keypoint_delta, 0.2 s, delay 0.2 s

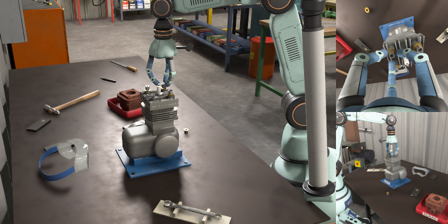R -18 438 1227, 0 100 0, -38 0 -92, 25, tips 0 -20 147, 18 10 146, -18 10 146. Base. Camera 711, 0 41 91, 100 0 0

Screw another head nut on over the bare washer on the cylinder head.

R500506500462499493538499507t500503500i499499500m502499500 B500500500
